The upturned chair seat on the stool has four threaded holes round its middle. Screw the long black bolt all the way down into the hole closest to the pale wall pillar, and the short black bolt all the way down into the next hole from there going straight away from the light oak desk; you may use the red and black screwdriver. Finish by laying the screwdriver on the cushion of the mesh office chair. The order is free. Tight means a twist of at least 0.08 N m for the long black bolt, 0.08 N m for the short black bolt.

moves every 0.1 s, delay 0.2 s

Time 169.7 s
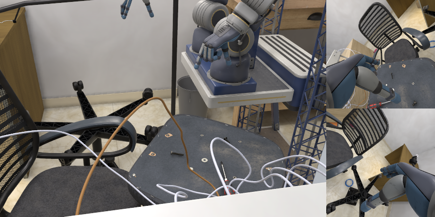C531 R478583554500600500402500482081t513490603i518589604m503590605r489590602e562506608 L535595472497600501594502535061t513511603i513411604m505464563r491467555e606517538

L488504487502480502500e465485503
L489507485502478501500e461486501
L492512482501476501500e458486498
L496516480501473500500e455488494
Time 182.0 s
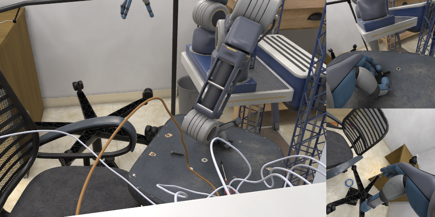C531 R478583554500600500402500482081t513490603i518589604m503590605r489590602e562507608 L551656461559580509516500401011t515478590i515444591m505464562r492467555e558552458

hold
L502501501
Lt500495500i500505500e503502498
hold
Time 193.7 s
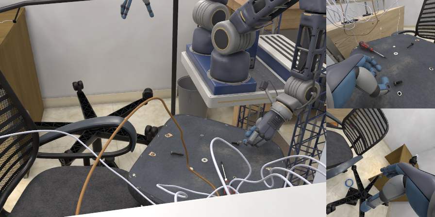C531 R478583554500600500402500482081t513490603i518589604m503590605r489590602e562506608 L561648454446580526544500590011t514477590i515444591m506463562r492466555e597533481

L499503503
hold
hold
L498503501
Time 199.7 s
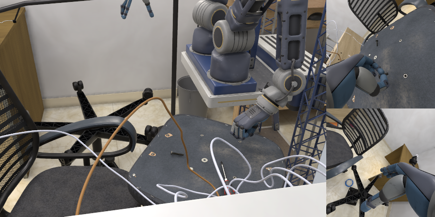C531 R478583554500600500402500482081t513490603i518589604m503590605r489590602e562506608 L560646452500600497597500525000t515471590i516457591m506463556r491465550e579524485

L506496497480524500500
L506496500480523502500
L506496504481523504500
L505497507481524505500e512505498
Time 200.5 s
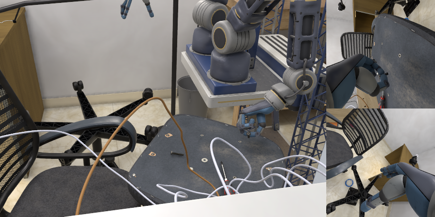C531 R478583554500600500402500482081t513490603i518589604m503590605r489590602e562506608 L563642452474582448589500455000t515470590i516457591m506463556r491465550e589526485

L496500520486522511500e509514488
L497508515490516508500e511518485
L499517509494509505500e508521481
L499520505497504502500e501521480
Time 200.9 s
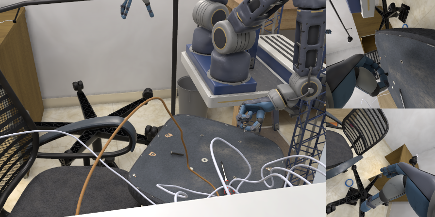C531 R478583554500600500402500482081t513490603i518589604m503590605r489590602e562506608 L560642460445563445570499429000t515470590i516457591m506463556r491465550e593533480

L499518502e499517484
L500510501
L501503501500500500500
hold
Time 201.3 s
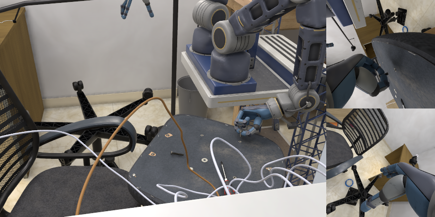C531 R478583554500600500402500482081t513490603i518589604m503590605r489590602e562506608 L559650462440559446566498425000t515470590i516457591m506463556r491465550e594540473

hold
L500500499502500496500
L500502499504500492500
L500503500505500491500
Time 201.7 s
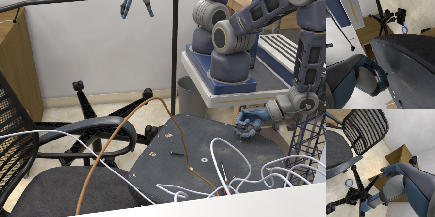C531 R478583554500600500402500482081t513490603i518589604m503590605r489590602e562506608 L560650462440560446566498425000t515470590i516457591m506463556r491465550e593539474

L501503500505500491500
L500503500
L500503500501500498500
L501503500
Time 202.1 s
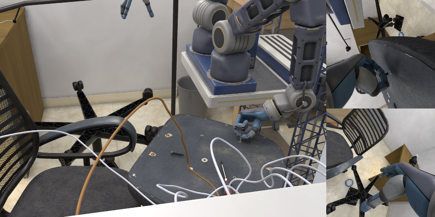C531 R478583554500600500402500482081t513490603i518589604m503590605r489590602e562506608 L560652462449570451565495424000t515470590i516457591m506463556r491465550e587537473

hold
L500500500
L499500500
L499500501499500502500
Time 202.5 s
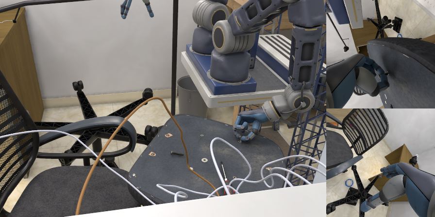C531 R478583554500600500402500482081t513490603i518589604m503590605r489590602e562506608 L560653462449571451565495424000t515470590i516457591m506463556r491465550e587537473

L500500501499500504500
L500500500498500506500
L501500500498500508500
L502500501498500508500
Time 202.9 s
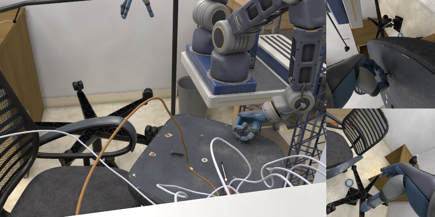C531 R478583554500600500402500482081t513490603i518589604m503590605r489590602e562506608 L559653462447568450566496425000t515470590i516457591m506463556r491465550e590539472

L502500501498500507500
L501500501498500505500
L501500501499500503500
L502500500
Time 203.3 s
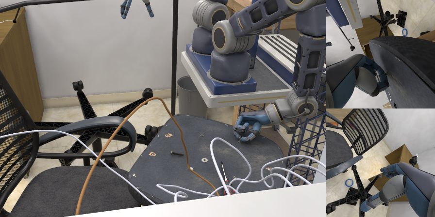C531 R478583554500600500402500482081t513490603i518589604m503590605r489590602e562506608 L559653462440560448566501425000t515470590i516457591m506463556r491465550e594543471

L502500500500500499500
L501500500501500498500
L500499500501500498500
hold
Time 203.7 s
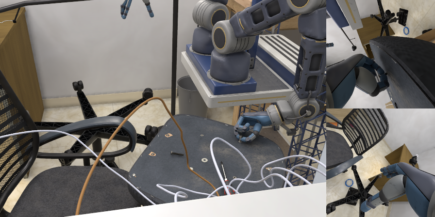C531 R478583554500600500402500482081t513490603i518589604m503590605r489590602e562506608 L560654462439560448566501425000t515470590i516456591m506463556r491465550e594543471

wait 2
Lt499499499i500501499
Lt500499500i500501500
Lt500502500i500498500
Lt500505500i499495500
Lt499510500i498486500m500500502r500500501
Lt499512500i498486500r500501503
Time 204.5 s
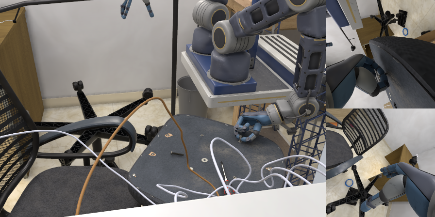C531 R478583554500600500402500482081t513490603i518589604m503590605r489590602e562506608 L560654462440561448566501425001t515472590i516455591m506463556r491465550e594543471

Lt499506500m500500504r500501504
L500500501t500501500m499500504
Li500499500r500500502
Lt500499500m500500502
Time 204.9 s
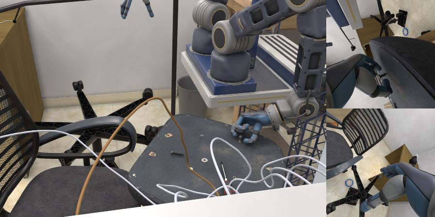C531 R478583554500600500402500482081t513490603i518589604m503590605r489590602e562506608 L560654462440561448566501425016t514481590i514441591m506463560r491466554e594543471

L500499500m500500501
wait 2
L502496501r500500501
L503491502
L505485504
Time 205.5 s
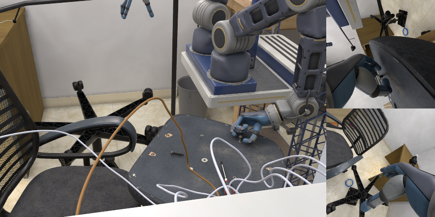C531 R478583554500600500402500482081t513490603i518589604m503590605r489590602e562506608 L559653462440561448566501425016t514480590i514441591m505463562r491466555e594542471

L505481506500500499500
L500478507502502496500t500497499i500503499m500500499r500500499
L493478506505505493500t500497500i500503500m500500501r501500500
L480483506510510486500t500498500i500502500m500500499r500500499
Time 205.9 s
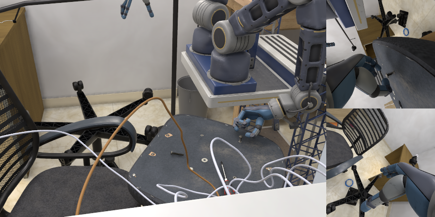C531 R478583554500600500402500482081t513490603i518589604m503590605r489590602e562506608 L561647464441562449566500425015t514480590i514441591m505463562r491466556e590535477

L468488504514514480500m500500501r500500501
L462492501515515476500t500499500i500502500m500500499r500500499
L461494499513515475500t500501500i500500501m500500501r500500501
L460495497512516474500t500499499i500503499m500500499r500500499
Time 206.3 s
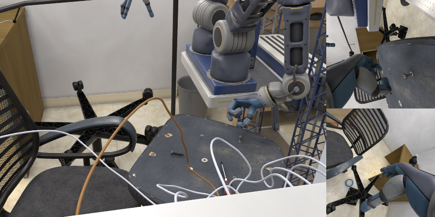C531 R478583554500600500402500482081t513490603i518589604m503590605r489590602e562506608 L551641466451582470552500415012t514478590i514443591m505464562r491466555e569525482

L460497494511516473500t500501500i500499500m500500501r500500501
L460499492509515473500e448510500
L460501491507515472500t500500501i500499501e446517499
L461503488505515472500e435525501
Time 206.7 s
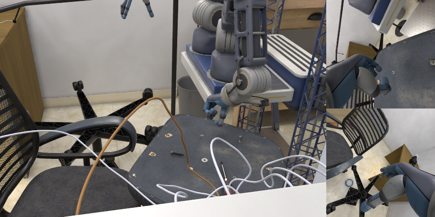C531 R478583554500600500402500482081t513490603i518589604m503590605r489590602e562506608 L535640464483598495530500405011t514477590i514444591m505464562r491466555e545526483

L462505485503515472500e424535506
L463506481502516472500e422546511
L464508476500516472500e427556513
L467511473498515474500e439563510
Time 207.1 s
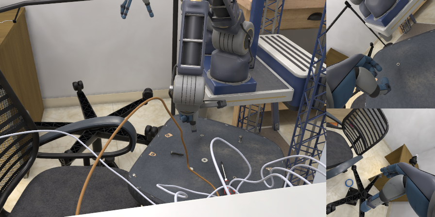C531 R477583554500600500402500482081t513490603i518589604m503590605r489590602e562506608 L519642458525597502507500400011t514477591i514443592m505464563r492466556e514540484

L472513474498513478500e452564508
L483515483498508486500e468551507
L493515493499503494500e482533505
L499509498
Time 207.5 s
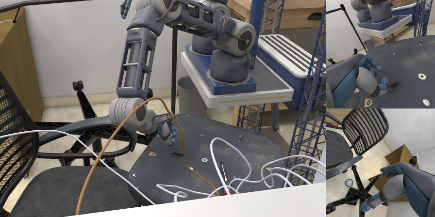C531 R477583554500600500402500482081t513490603i518589604m503590605r489590602e562506608 L507646446557582493487501401011t514477591i514444592m505464563r492466556e493566487

hold
hold
L501499500499501500500
hold
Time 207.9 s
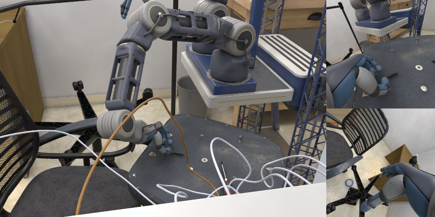C531 R478583554500600500402500482081t513490603i518589604m503590605r489590602e562506608 L506650445560580492486501401011t514477591i514444592m505464563r492466556e491570488

hold
L503502500
L505506500500499501500e497507501
L507509500e496509502
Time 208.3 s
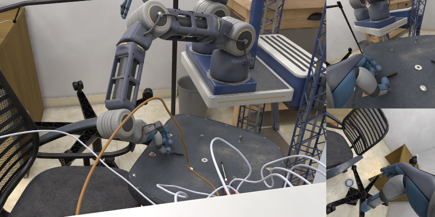C531 R478583554500600500402500482081t513490603i518589604m503590605r489590602e562506608 L507650445560580491485500401011t514477591i514444592m505464563r492466556e491570488

L508510501e496509501
L507509500e496510501
L504507500e496509502
L502505500e496509502
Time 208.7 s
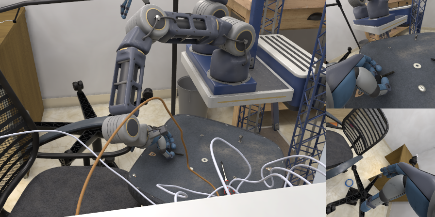C531 R478583554500600500402500482081t513490603i518589604m503590605r489590602e562506608 L510655445559580492486500401011t514477591i514444592m505464563r492466556e489574489

L501503500e496508502
L501501500500500500500
Lr500500499
hold
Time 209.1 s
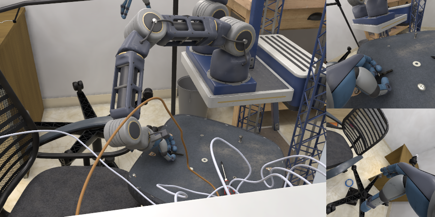C531 R478583554500600500402500482081t513490603i518589604m503590605r489590602e562506608 L510656445559580492486500401011t514477591i514444592m505464563r491466556e488576490

Lt500501500
Li500500499
L501501501r501500500
L501500501t500495500i500505500e497504504
L501500501e497504504
Le498503502
Li500505500
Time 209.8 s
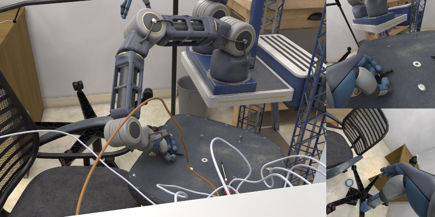C531 R478583554500600500402500482081t513490603i518589604m503590605r489590602e562506608 L510656445559580492486500401008t514476591i515446592m505464563r492466555e487577491

Li501505500
Lt500499500i501505500
Lt500503500i501506500
Li500505499
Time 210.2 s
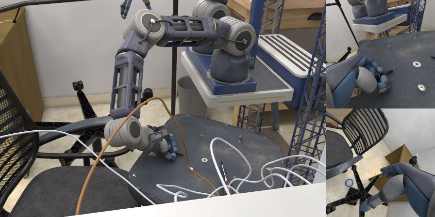C531 R478583554500600500402500482081t513490603i518589604m503590605r489590602e562506608 L510656445559580492486500401002t514472591i515451592m505464563r492466555e487577491

Lt500498499i500502499
Lt501494498i501502498m500500498r500500498
Lm500500497
Lt500496499i500503499r500500497
